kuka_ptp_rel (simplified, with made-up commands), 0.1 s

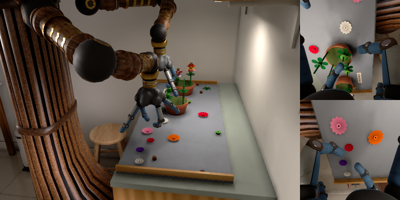R joints 50 81 -116 130 -115 76 -46, 470 -165 940, 0 0 -100, 65 -76 0, 44, tips 0 -32 163, 146 0 157, 0 32 163, -143 0 160. L joints 35 92 -110 128 -103 74 -50, 490 76 1016, 3 2 -100, -82 -57 -4, 56, tips 0 38 169, 146 0 158, 0 -38 169, -146 0 157. Torso joints 448. Base. Camera 631 -1174 1511, -15 90 -41, 99 15 -3

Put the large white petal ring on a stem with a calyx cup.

R: PTP_REL {A1 2.46, A2 0.90, A3 -2.14, A4 0.95, A5 -1.10, A6 -1.68, A7 -3.36}
R: GRIP(44.1)
L: PTP_REL {A1 -2.38, A2 -1.12, A3 -0.82, A4 -2.10, A5 -0.88, A6 -0.16, A7 0.32}
L: GRIP(56.5)
